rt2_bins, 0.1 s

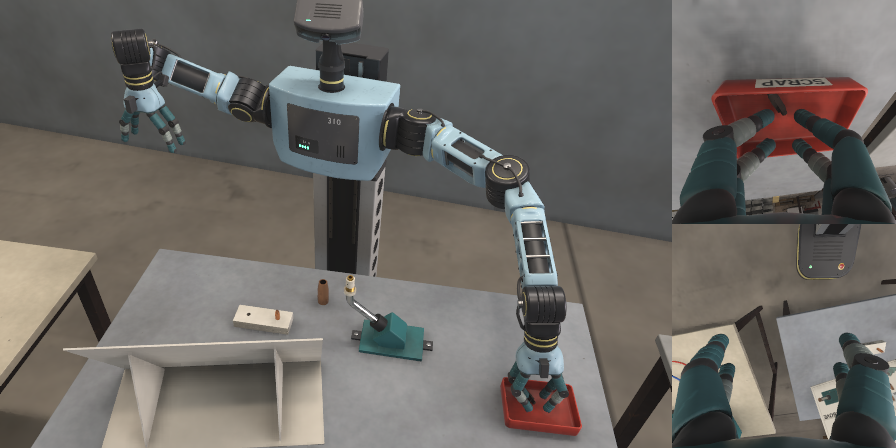R 363 -332 327, 0 0 -100, 0 100 0, 112, tips 19 -66 131, 19 66 131, -19 66 131, -19 -66 131. L 539 625 36, 22 19 -96, -25 96 13, 19, tips 19 18 131, 19 -18 131, -19 -17 131, -19 17 131. Base. Camera 1244 455 972, -73 -27 -63, -35 94 1

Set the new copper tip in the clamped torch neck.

0 128 128 128 128 128 128 0 128 128 128 128 128 128 128 128 128 128 128 128 128 124 140 128 128 128 211 128 128 128 128 128 128 128 128 128 128 128 128 128 128 128
